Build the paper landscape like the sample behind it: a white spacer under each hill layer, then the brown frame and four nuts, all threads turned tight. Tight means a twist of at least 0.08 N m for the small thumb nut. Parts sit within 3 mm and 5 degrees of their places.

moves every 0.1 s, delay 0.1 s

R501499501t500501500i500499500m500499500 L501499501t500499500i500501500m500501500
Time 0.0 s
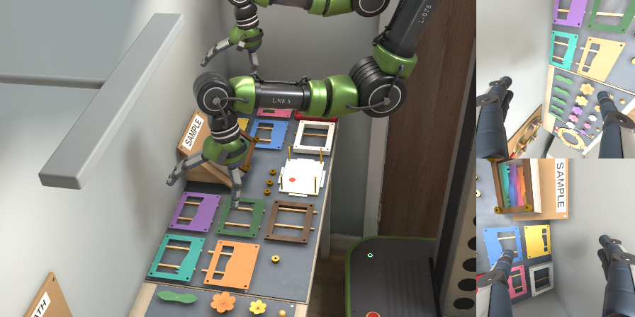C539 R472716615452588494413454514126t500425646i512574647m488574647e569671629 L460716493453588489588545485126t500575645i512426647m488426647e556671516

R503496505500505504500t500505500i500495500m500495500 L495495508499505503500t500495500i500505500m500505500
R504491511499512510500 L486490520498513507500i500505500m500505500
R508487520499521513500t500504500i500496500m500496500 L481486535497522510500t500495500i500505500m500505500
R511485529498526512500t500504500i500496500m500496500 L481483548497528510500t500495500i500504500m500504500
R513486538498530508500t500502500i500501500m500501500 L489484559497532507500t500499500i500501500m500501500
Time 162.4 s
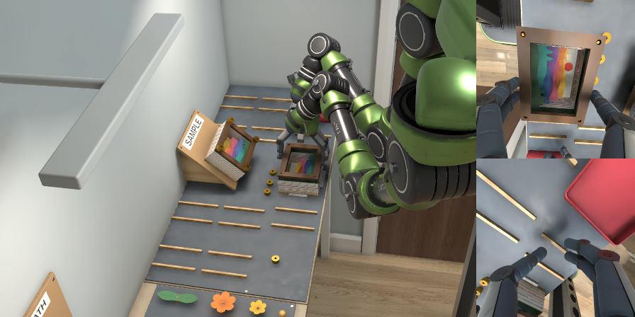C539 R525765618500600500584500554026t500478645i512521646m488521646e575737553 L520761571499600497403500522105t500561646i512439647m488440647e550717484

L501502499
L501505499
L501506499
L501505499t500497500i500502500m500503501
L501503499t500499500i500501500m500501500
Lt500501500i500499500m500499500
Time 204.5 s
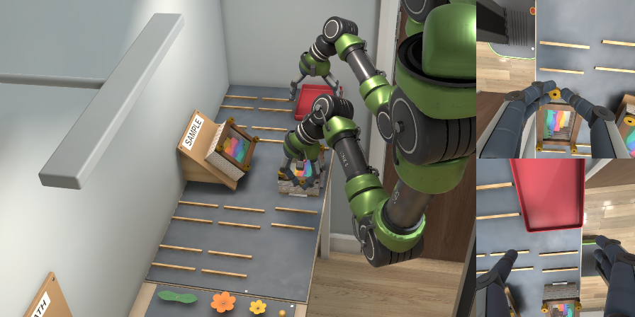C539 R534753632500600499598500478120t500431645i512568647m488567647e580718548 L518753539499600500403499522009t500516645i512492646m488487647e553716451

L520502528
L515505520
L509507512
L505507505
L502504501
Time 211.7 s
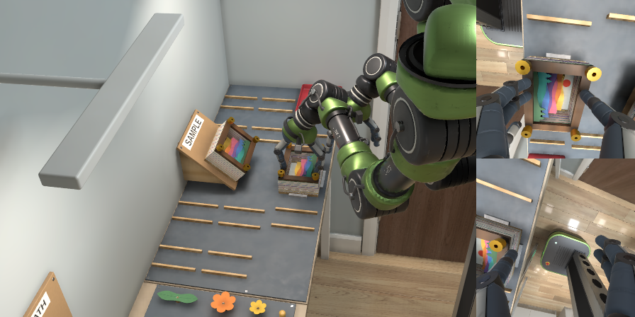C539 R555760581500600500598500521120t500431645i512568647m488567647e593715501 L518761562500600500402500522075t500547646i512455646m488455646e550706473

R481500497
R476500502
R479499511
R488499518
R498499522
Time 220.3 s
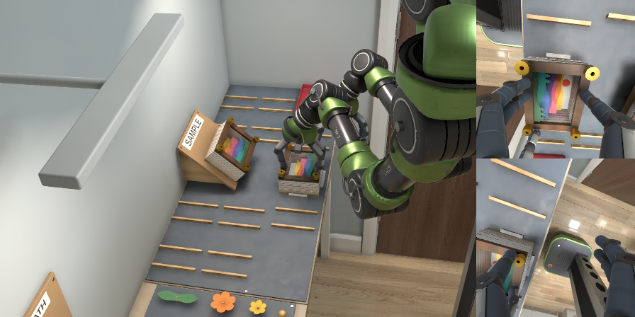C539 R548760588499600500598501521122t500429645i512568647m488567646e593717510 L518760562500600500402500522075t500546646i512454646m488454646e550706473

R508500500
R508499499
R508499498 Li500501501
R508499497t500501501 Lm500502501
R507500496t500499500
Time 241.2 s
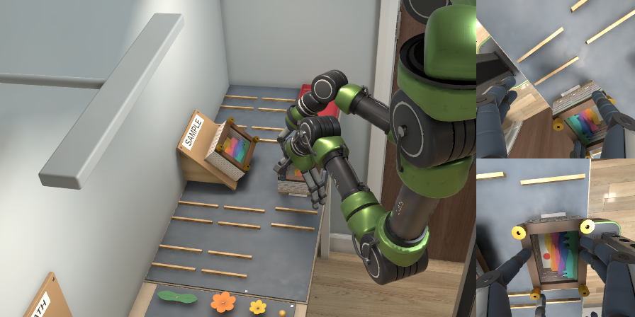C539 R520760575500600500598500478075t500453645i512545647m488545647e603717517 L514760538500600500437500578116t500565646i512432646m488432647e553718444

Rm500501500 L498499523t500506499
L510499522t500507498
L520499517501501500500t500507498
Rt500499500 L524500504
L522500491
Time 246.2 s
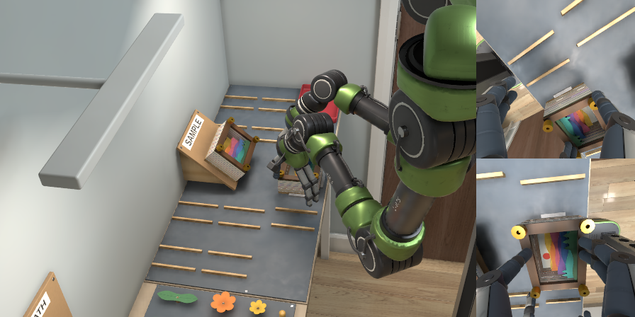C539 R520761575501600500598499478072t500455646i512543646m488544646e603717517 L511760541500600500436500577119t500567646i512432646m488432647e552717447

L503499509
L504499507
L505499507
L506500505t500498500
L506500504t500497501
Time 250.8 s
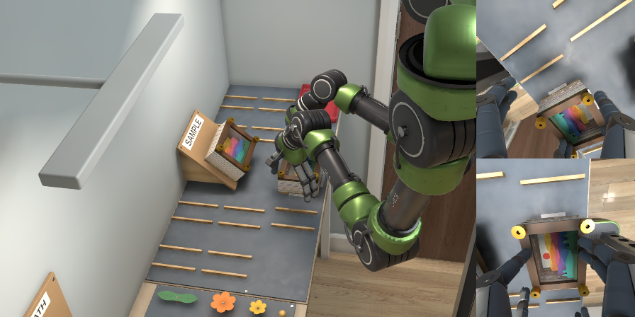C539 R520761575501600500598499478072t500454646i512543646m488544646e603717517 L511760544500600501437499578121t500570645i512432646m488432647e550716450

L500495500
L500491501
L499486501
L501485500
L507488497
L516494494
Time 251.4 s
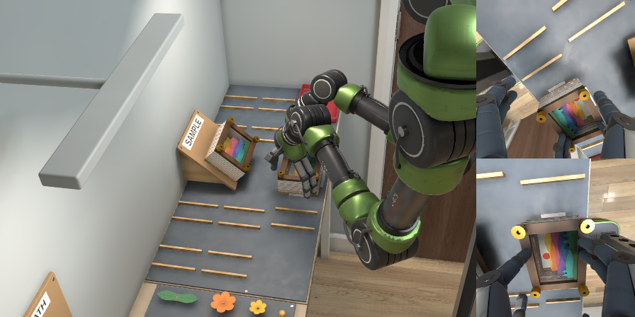C539 R520761575501600500598499478072t500454646i512543646m488544646e603717517 L511756545500600501437499578121t500569645i512432646m488432647e550716451

L528498488
L538500485
L541500484
L539501484
L532505487
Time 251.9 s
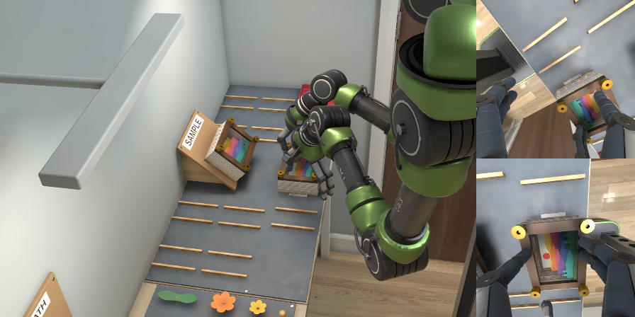C539 R520761575501600500598499478072t500454646i512543646m488544646e603717517 L522755539500600501437499578121t500569645i512432646m488432647e555718444

L524509490
L514513495
L507514499
L506510510
L509505518
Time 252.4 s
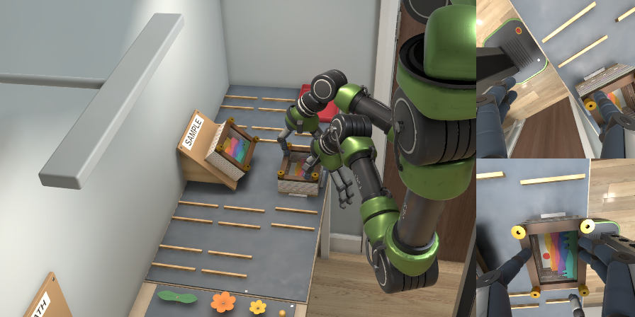C539 R520761575501600500598499478072t500454646i512543646m488544646e603717517 L532759535500600501437499578121t500569645i512432646m488432647e557719438

L515501519
L521500512
L523499501
L521500490t500497501
L512500482t500497501
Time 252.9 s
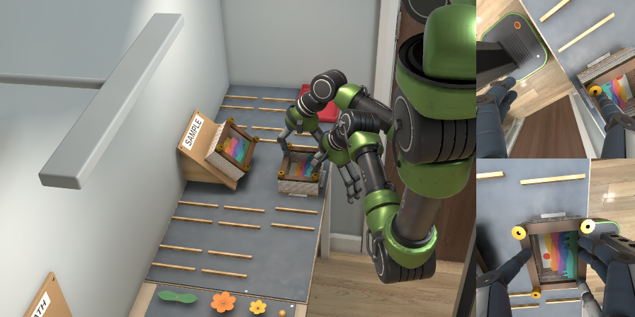C539 R520761575501600500598499478072t500454646i512543646m488544646e603717517 L539760541500600501437499577122t500571645i512432646m488432647e558718442

L503500478t500496501
L491500480t500497501
L482500486
L478500498t500501500
L480500509
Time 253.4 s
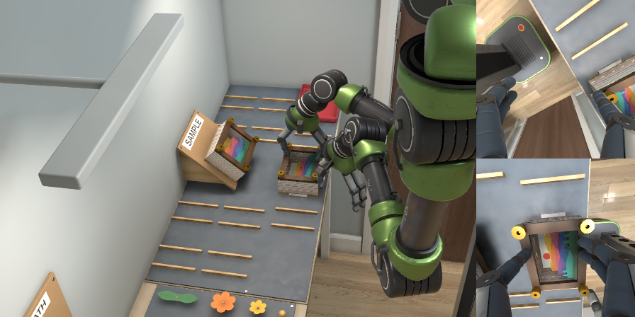C539 R520761575501600500598499478072t500454646i512543646m488544646e603717517 L539760533500600501437499578118t500567646i512432646m488432647e559719435

L488500518
L498499522t500505498
L510499521t500506498
L519499515t500505498
Rt500499500i500502501m500501501 L522499502t500501500
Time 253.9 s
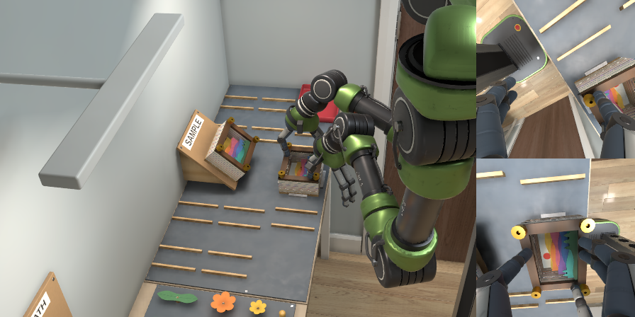C539 R520761575501600500598499479071t500455646i512543646m488544646e603717517 L535760539500600501436500577121t500570645i512432646m488432647e557718441

Rt500502500i500499501m500499501 L520500490t500498500
L512500481t500497501
Rm500498500 L503500478
L491500480t500496502
L481500486
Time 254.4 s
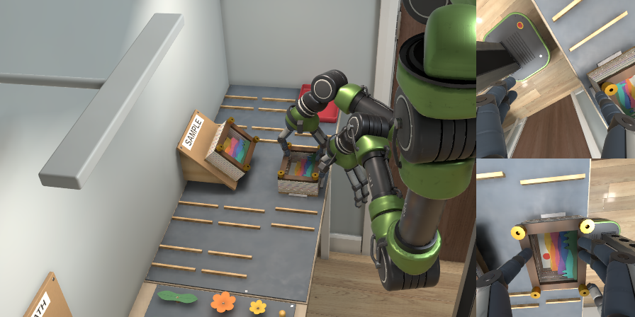C539 R520761575501600500598499478071t500455646i512542646m488543647e603717517 L542760536500600501437499578121t500570645i512432646m488432647e559719437

L478500497
L480500508t500501500
L488500518
L497500523t500506498
L510499521t500507497
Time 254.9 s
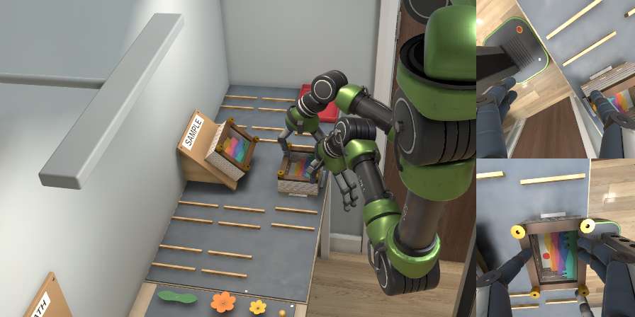C539 R520761575501600500598499478071t500455646i512542646m488543646e603717517 L534760535500600501437500577115t500564647i512432646m488432647e558719437

L519499515
L523499503t500502499
L521500491t500499500
L513500482t500497501
L503500477t500494502
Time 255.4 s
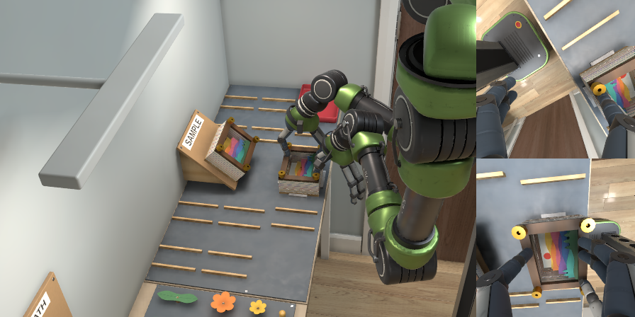C539 R520761575501600500598499478070t500456646i512542646m488543646e603717517 L540760540500600501437499578126t500576643i512432646m488432647e558718441

L491500479t500493503
L481500485t500494503
L476501496t500497501
L479500508
R501504500500500501500 L488500518t500502499
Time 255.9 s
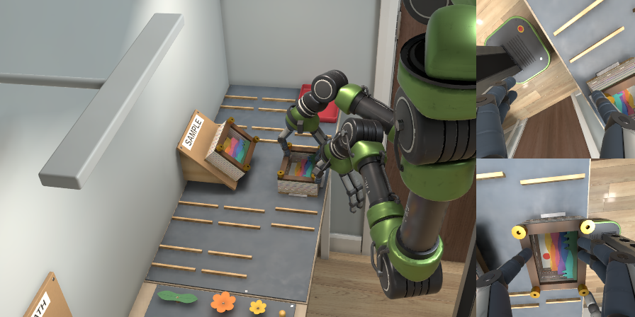C539 R520761574500600500598500478070t500455646i512542646m488542646e603717517 L537760533500600501437499578116t500565647i512432646m488432647e558719435

L497500523t500506499
R501504499 L509499522t500508498
L519499516t500509498
L525499504
L523500492
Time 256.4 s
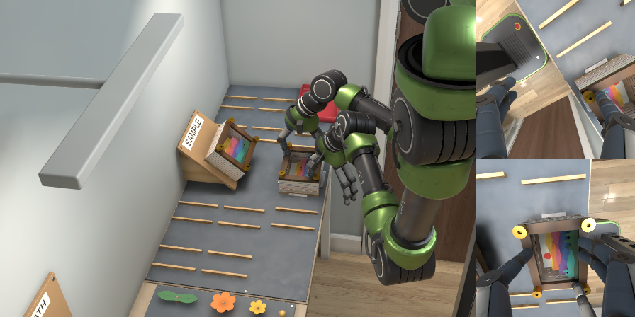C539 R520760575501600500598499478070t500456646i512542646m488543646e603717517 L536760540500600501436499577123t500572645i512432646m488432647e558718442

L513500482
L503500477t500495501
L490500477t500494502
L482500481t500494501
Rt500500499i500504500m500504500 L483502487t500499500
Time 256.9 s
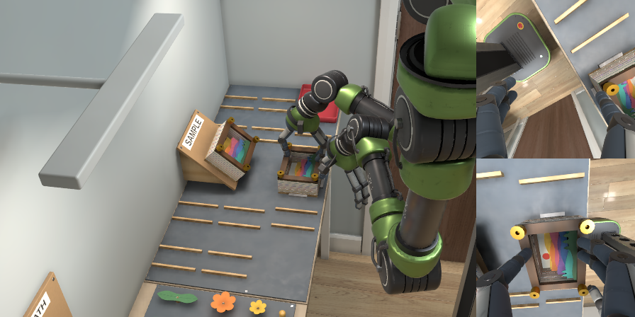C539 R521761574500600499597499478070t500454646i512541646m488541646e604717517 L541760535500600501438499579121t500570645i512432646m488432647e559719435

Rt500502499i500500501m500500501
Ri500499500 L498500499t500501500
hold
hold
Rm500499500
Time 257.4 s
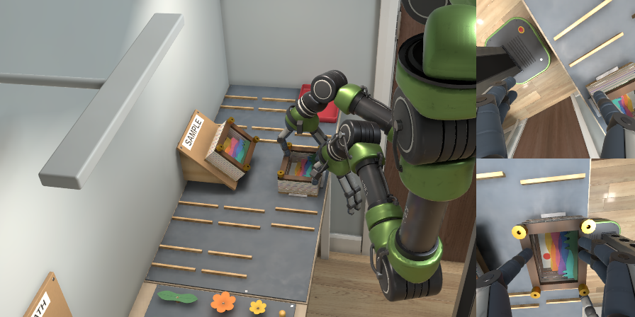C539 R520761575501600500598499478070t500456645i512542646m488543646e603717517 L537760531500600501437499578120t500569645i512432646m488432647e558719433

L497499503
L490500510
L488500517
L494500522
L505499522
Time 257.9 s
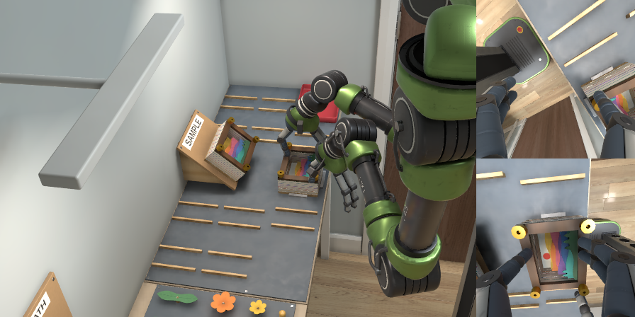C539 R520761575501600500598499478071t500455645i512542646m488543646e603717517 L534760534500600501437500577119t500568646i512432646m488432647e558719437

L515499518
L521499509
Rt500499500i500503501m500502501 L522499497
Rt500501500i500499501m500499501 L518500486
L509501479
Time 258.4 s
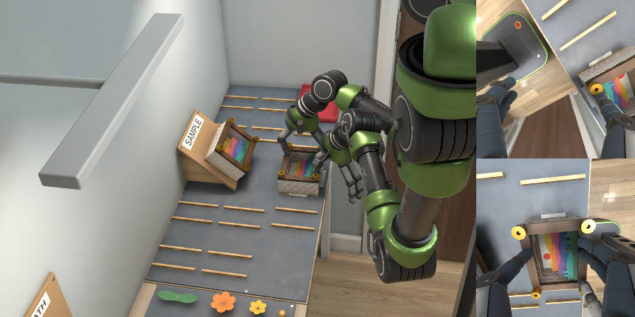C539 R520761575501600500598499478070t500456645i512542646m488543646e603717517 L540760541500600501437499578122t500571645i512432646m488432647e558718442

L498500478t500497501
L486500481499499500500t500497501
L478500490t500498501
L476500501
L480500508
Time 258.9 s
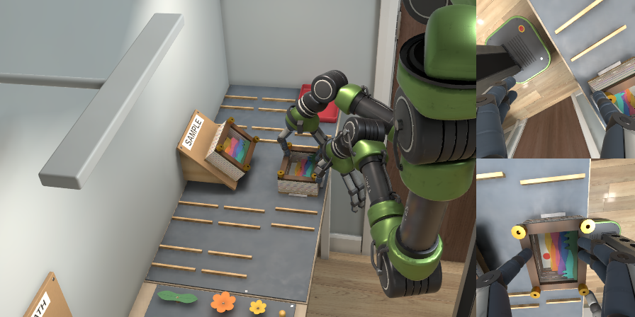C539 R520761575500600500598500478070t500455645i512542646m488543646e603717517 L538760533500600500437500578118t500567646i512432646m488432647e558719435

L487499507t500504498
Lt500504498
Lt500502499
L500500500
hold
L501500501
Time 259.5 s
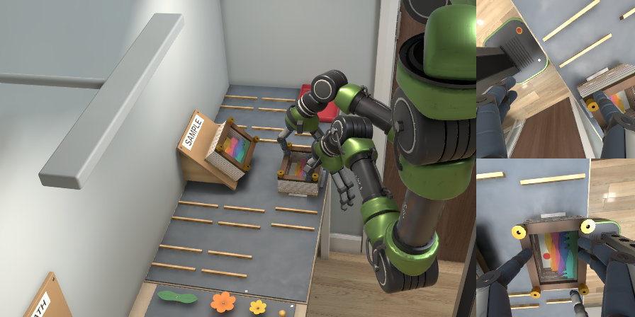C539 R520761575501600500598499478070t500455645i512542646m488543646e603717517 L533760535500600500437500577120t500569645i512432646m488432647e557719438

L502500503
L503500505
L504500506
L504500506
L504500506
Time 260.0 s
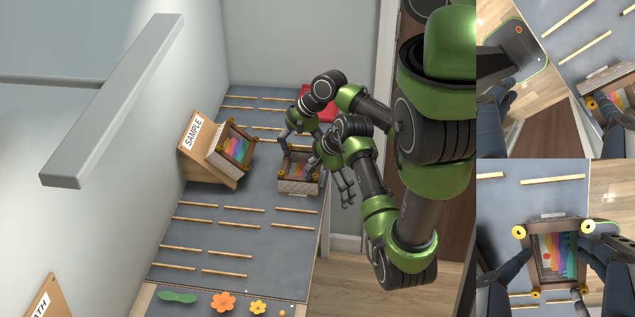C539 R520761575501600500598499478071t500455645i512542646m488543646e603717517 L533760537500600500436500577121t500569645i512432646m488432647e557719439

L505500506
L505500506
L506500506t500498501
L506500505
L507500504
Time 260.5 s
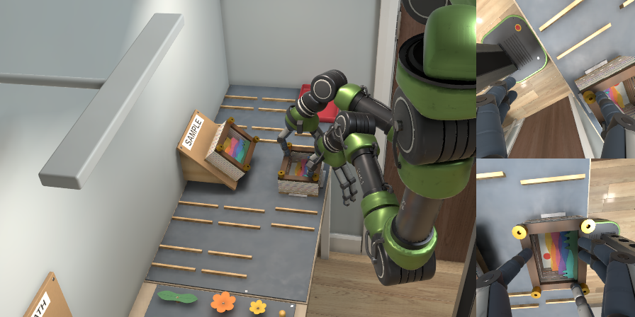C539 R520761575501600500598499478071t500455645i512542646m488543646e603717517 L535760539500600500436500577122t500571645i512432646m488432647e557718441

L507500503500501500500t500496501
L508500502
L508500501t500495502
L509500499
L508500497
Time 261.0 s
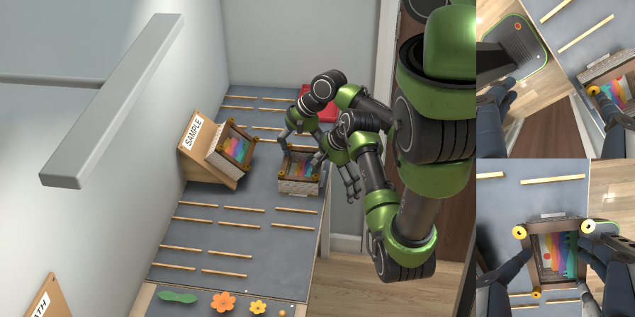C539 R520761575501600500598499478071t500455645i512542646m488543646e603717517 L538760541500600500437500577122t500570645i512432646m488432647e558718442

L508501496
L507501495t500495501
L506501494
L505500493
L504500493
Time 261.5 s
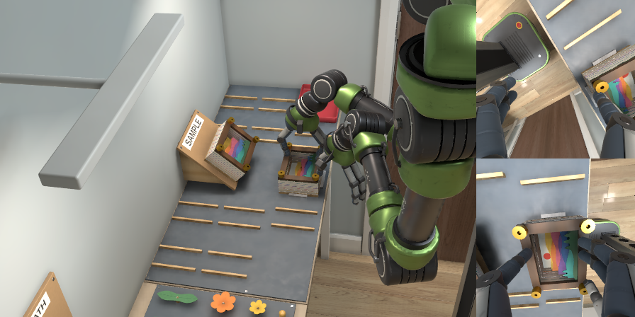C539 R520760575501600500598499478071t500455645i512542646m488543646e603717517 L541760539500600500437500578119t500568646i512432646m488432647e558718441

L503500493
L501501492
L501501492t500501500
L500500492t500502500
L498500492
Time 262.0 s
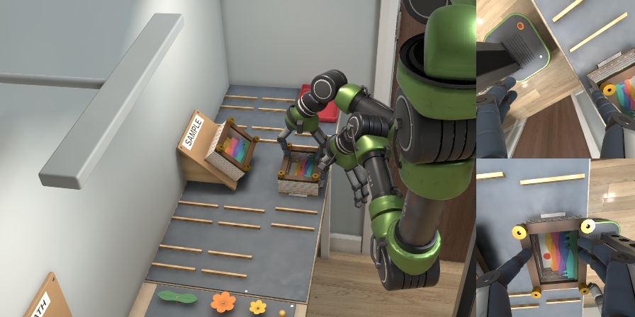C539 R520760575501600500598499478071t500455645i512542646m488543646e603717517 L542760537500600500437500578118t500567646i512432646m488432647e559719438

L496500492t500502499
L495500493
L495500494t500503499
L495500495
L494500496t500503499
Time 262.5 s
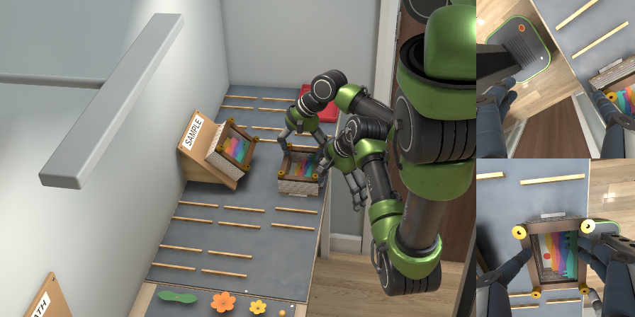C539 R520760575501600500598499478071t500455645i512542646m488543646e603717517 L540760534500600500437500578119t500568646i512432646m488432647e559719436

L493500498t500503499
L493499499
L493499500
L493499502t500504499
L493500503
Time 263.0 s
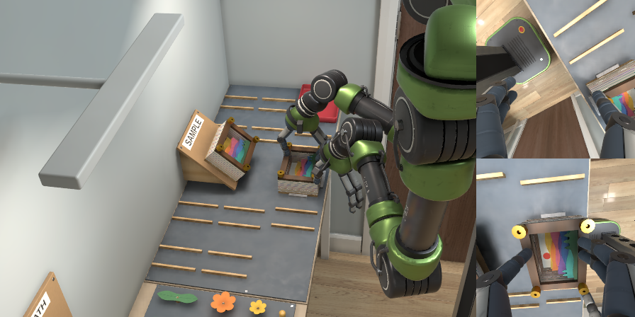C539 R520760575501600500597499478071t500455645i512542646m488543646e603717517 L537760533500600500437500578118t500567646i512432646m488432647e558719435

L493500504t500505498
L494500505t500506498
L495499507
L497499507
L498499508t500505498
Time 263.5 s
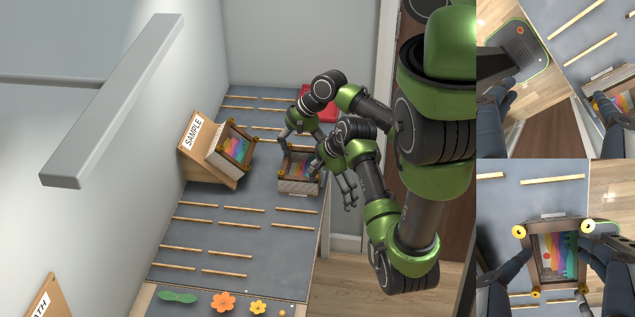C539 R520760575501600500598499478071t500455645i512542646m488543646e603717517 L534760534500600500436500577120t500569646i512432646m488432647e558719437

L499500508
L500499509
L501499509
L503500507
L504500506t500499501
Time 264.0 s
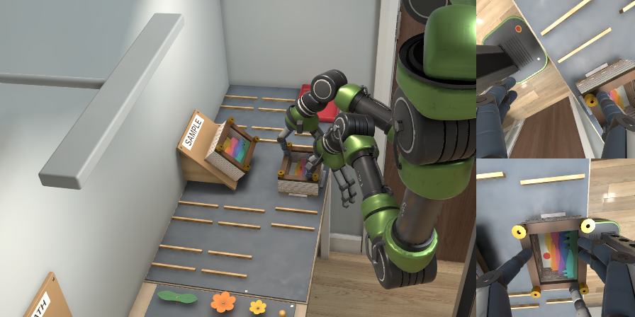C539 R520760575501600500598499478071t500455645i512542646m488543646e603717517 L534760538500600500436500577124t500573644i512432646m488432647e557719440

L504500506t500498501
L505500505t500496502
L505500504
L506500503t500496501
L507500502t500496501
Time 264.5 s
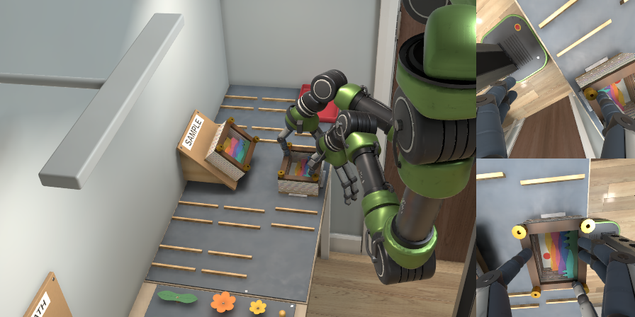C539 R520760575501600500598499478071t500455645i512542646m488543646e603717517 L536760540500600500437500577123t500572645i512432646m488432647e557718442

L508500501t500495501
L508500500
L507500500t500495502
L506500501t500495502
L506500502
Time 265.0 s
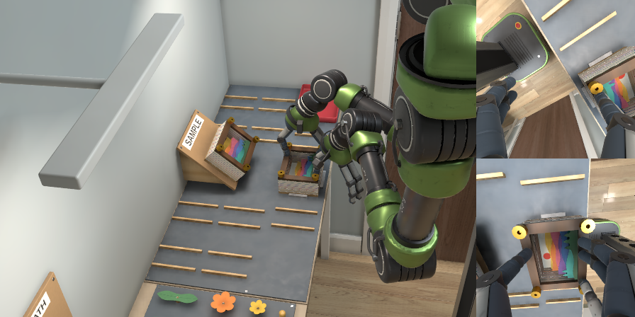C539 R520760575501600500598499478071t500455645i512542646m488543646e603717517 L539760541500600500437500578121t500570645i512432646m488432647e558718442

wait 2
Lt500502499
Lt500503499
hold
R501503499 L501499500
R501499499 L503496499
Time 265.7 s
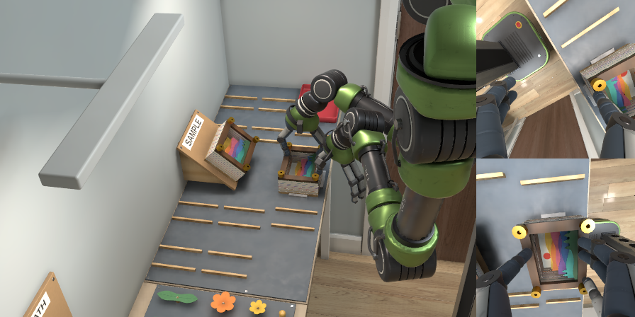C539 R520760575501600500598499478071t500455645i512542646m488543646e603717517 L540760541500600500437500577120t500569646i512432646m488432647e558718443

R501494499 L504491499
R501488499 L503487499
R501484499t500503500i500498500m500498500 L501485500t500495500i500506500m500505500
R503484500t500506500i500496500m500496500 L496489502t500489500i500513500m500512500
R506488502500497500500t500506500i500496500m500495500 L487494504500499500500t500489500m500512500
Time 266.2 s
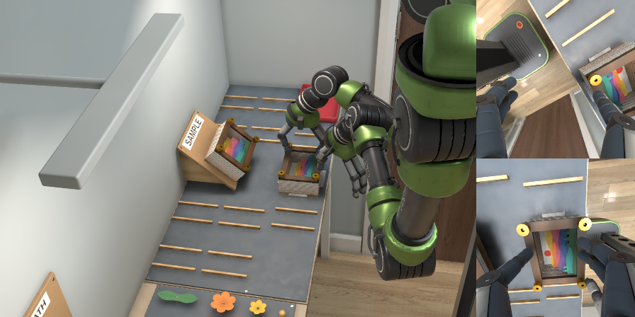C539 R520757575500600500598500478067t500457645i512541647m488542647e603717517 L541756542500600500437500577115t500566646i512435647m488435647e558718443

R511493504500485500500t500504500i500496500 L473498509500496500500t500489500i500512500m500512500
R515497507500472500500t500510500i500489500m500490500 L462500513500492500500t500489500i500513500m500512500
R518500509500461500500t500512500i500488500m500488500 L455500515500489500500t500489500i500513500m500512500
R518501509500456500500t500512500i500488500m500488500 L455500515501488500500t500489500i500512500m500512500
R518500509500454501500t500512500i500488500m500487500 L461499513501488501500t500489500i500512500m500512500
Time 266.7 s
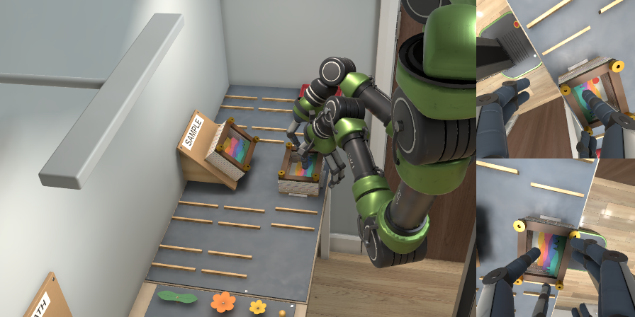C539 R526755577500600500599500513043t500470645i512529647m488530647e600718516 L527755547500600500429500571078t500549646i512455646m488453647e555716450

R518500508500455501500t500502499i500498499m500498499 L469499511500490501500t500489500i500512500m500512500
R515500507500464500500t500506499i500495499m500495499 L479499507500493501500t500489500i500512500m500512500
R511500504500474500500t500501500i500499500m500499500 L487500504500496500500t500488500i500512500m500512500
R506499502500486499500t500504500i500496500m500496500 L494500501t500488500i500512500m500512500
Rt500502501 Lt500487500i500512500m500512500
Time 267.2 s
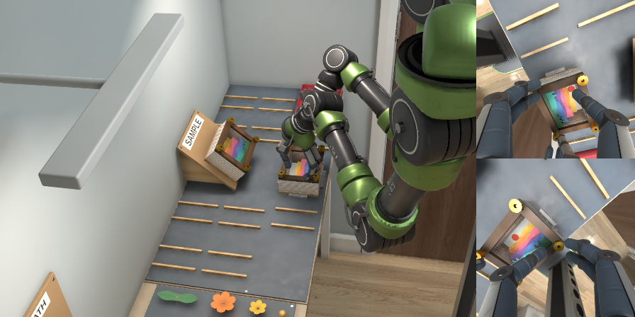C539 R533755580499600500577501564027t500478645i512521646m488522646e593719521 L515755552500600500421500562045t500533646i512471647m488470647e551713458

R501499499t500502500i500499500 Lt500497499i500501500m500502500
R500500498500500500500t500505499i500496499m500496499 Lt500494498i500504499m500504499
Rt500502500i500499500m500499500 L501499499t500498500i500501500m500501500
Rt500499500 Lt500494499i500504499m500504499
R501499499i500501501 Lt500495499i500504499m500504499
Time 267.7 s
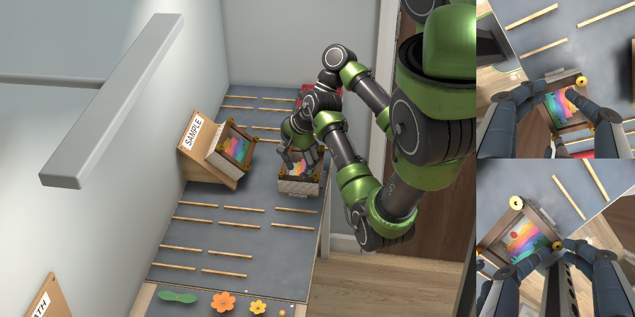C539 R533755580500600500575500566019t500482645i512518646m488519646e592719522 L515755552500600500421500562027t500523645i512479646m488478646e551713459

Lt500499500i500500501m500501500
Lt500498500i500502500m500502500
Lt500502501i500498501m500498501
Lt500498500i500502500m500502500
Lt500501500i500499500m500499500
Lt500497499i500503499m500502499
Lt500501500i500500501m500500501
Lt500501501i500500501m500500501
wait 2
L501500499
L501505499
L501510499
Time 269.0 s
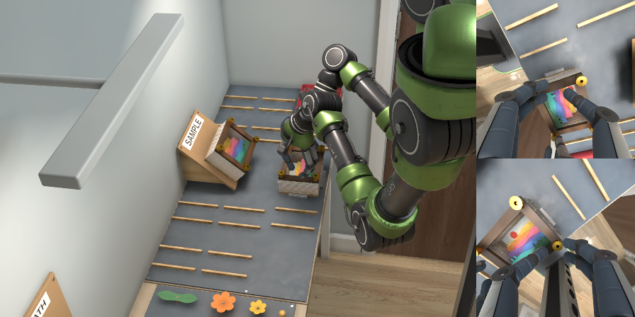C539 R533755580500600500575500566023t500480645i512519647m488519646e592719522 L515755552500600500421500562023t500520646i512481647m488481647e551713459

L501514498
L500514499
L500511499
L500507499
hold
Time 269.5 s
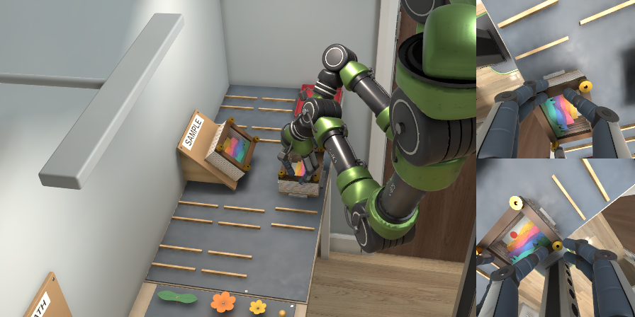C539 R533755580500600500575500566023t500480645i512519647m488519646e592719522 L515760552500600500421500562022t500520646i512481647m488481647e551713458

hold
Ri500499499
R501504499t500502500i500498499m500499500 L501504498m500501500
R501508499t500507498i500494498m500495499
R502511498t500502500i500498500m500498500
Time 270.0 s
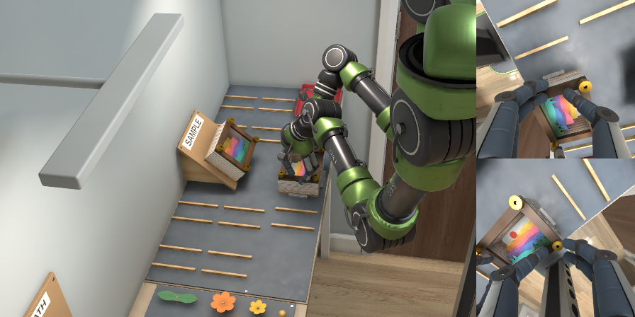C539 R533756580500600500575500566021t500480645i512518646m488519646e592719522 L515760552500600500421500562022t500520645i512481647m488480647e551713458

R501511499t500507498i500494499m500494499
R501508499t500498501i500502501m500501501
R500505500
R500503499i500503502 L501505498500499500500
Rt500502501i500501501m500496500
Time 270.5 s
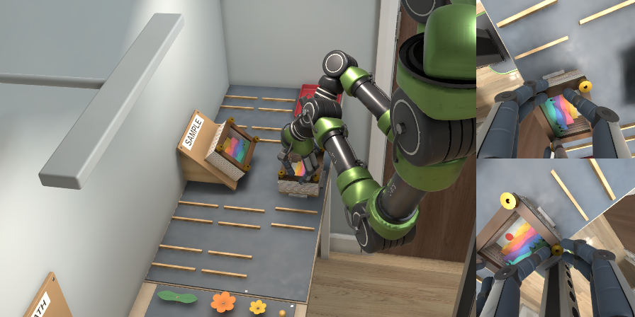C539 R533760580500600500575500566017t500483645i512517646m488516647e593719521 L515760552500600501421499562022t500520645i512481647m488481647e551713458

Rt500504500m500495500
Rt500504500m500495500
Rt500505500m500499500
hold
Rt500503498i500495498m500495498
Rt500506497i500493498m500492497 Lm500502500
hold
R501499499500502500500t500507497i500493498m500493497
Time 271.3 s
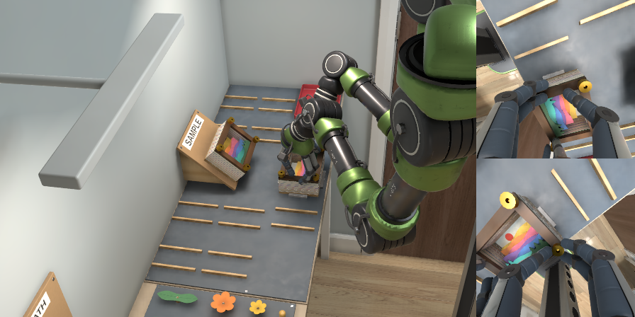C539 R533760580500600500575500566010t500487645i512516647m488513647e593719521 L515760552500600501421499561022t500520645i512481647m488481646e551713458

R500499499500510500500t500509496i500492497m500493497
R500500500500518500500
R500500500500524500500t500510496i500491497m500494498
R500499500500527500500i500492497
R500499500501527500500i500492497m500493498
